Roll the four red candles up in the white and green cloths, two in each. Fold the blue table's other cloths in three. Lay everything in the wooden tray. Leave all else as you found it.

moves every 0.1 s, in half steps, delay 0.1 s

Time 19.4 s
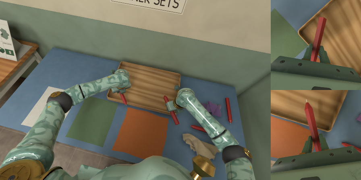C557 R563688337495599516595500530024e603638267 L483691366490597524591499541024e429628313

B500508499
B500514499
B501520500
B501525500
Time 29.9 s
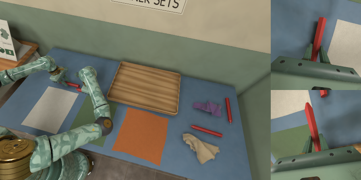C557 R435700368483598504525500597024e471661301 L385717394525597494475500403024e313659355

L502504499
L502504499
L500504500
L499504498
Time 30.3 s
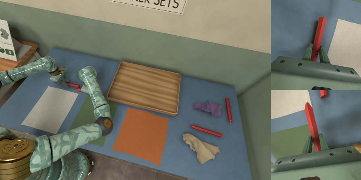C557 R435700368483598504525500597024e471661301 L385719394525597494476500403024e314660355

L499504498
L499506498
L500498500500500500500
hold
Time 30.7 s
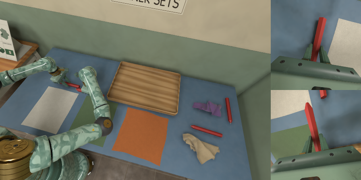C557 R435700368483598504525500597024e471661301 L385719394525597494475500403024e314660355

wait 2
L499498498
hold
L499498498500500500507
hold
L499500498500500500518
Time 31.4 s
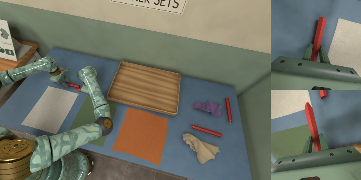C557 R435700368483598504525500597024e471661301 L385719394525597494475500403024e314660355

L500500500
hold
hold
hold
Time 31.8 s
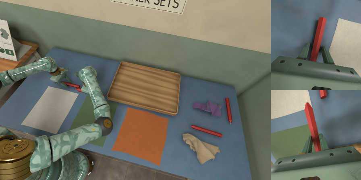C557 R435700368483598504525500597024e471661301 L385719394525597494475500403042e314660355

L496478498
L493456498
L486444501500500503500
L473444500501500504497
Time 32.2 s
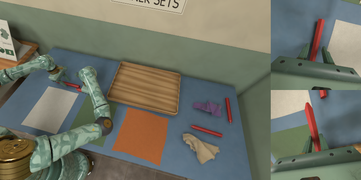C557 R435700368483598504525500597024e471661301 L384712395524597494475500403042e311657357

L452452496502500509497
L428464490501500512500
L412474485502500513500
L401480481503500515500
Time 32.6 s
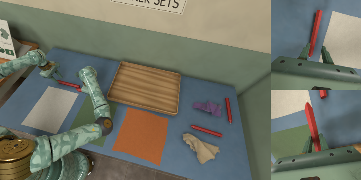C557 R435700368483598504525500597024e471661301 L370703393517598496476501403039e299655359

L399488477502500516500
L400494479501502514497
L405498478501500514500
L411500481501500514500
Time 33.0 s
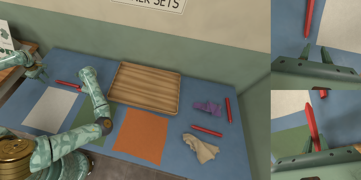C557 R435700368483598504525500597024e471661301 L349701389507600499475501403036e281653358

L428500483501500512500
L449500488502500509500
L472502493
hold
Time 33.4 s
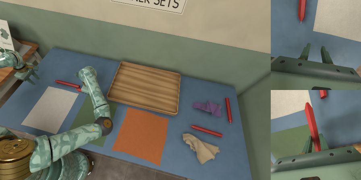C557 R435700368483598504525500597024e471661301 L338701387501600500475500403036e273651357

hold
hold
R482498503
R463498510
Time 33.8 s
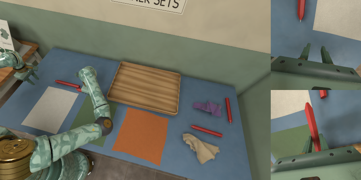C557 R434700368483598504525500597024e470661301 L338701387501600500475500403036e272651356

R441500518
R427500522
R419502522
R421502524 L499498498
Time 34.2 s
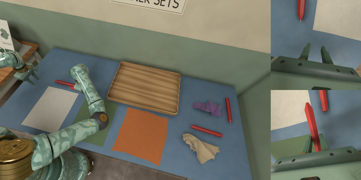C557 R419700373483598504525500597024e463662310 L338701387500600500475500403036e272651356

R421502524e444510539
R421504524
R419506522
R421506524
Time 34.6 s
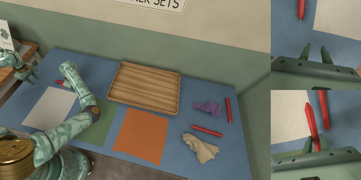C557 R402702379483598504525500597024e451663318 L338701387500600500475500403036e272651356

R416510524
R415516526
R430528519
R451538511
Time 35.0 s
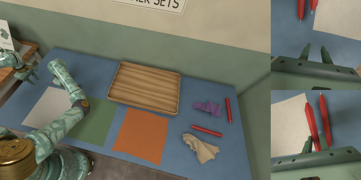C557 R385706384483598504525500597024e436663325 L338701387501600500475500403036e272651356

R475544503
R493542500
R499528498
hold
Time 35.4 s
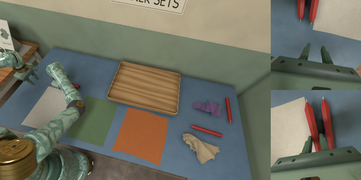C557 R382714385482598504525500597024e432667324 L338701387501600500475500403036e272651356

hold
hold
R502502503
R502504506
R501502504
